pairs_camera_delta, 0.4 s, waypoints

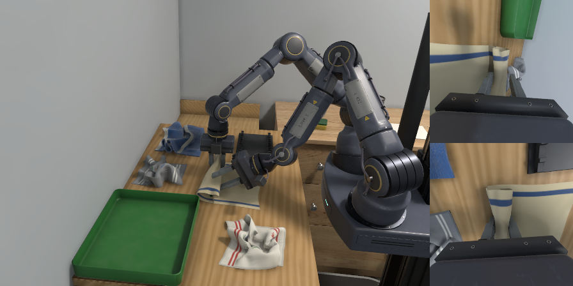R 7 86 1348, -2 89 45, 99 8 -11, 26. L 14 119 1224, -87 38 32, -48 -81 -33, 36. Base. Camera 706, 2 -89 -46

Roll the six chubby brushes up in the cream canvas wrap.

R: position x=+1 y=+1 z=+0 rotation rx=+0.1 ry=-0.1 rz=-0.1 grip=-3 | L: position x=+21 y=-9 z=-8 rotation rx=+0.0 ry=+0.1 rz=-0.1 | base forward=+0 left=+0 turn_left=+0.0
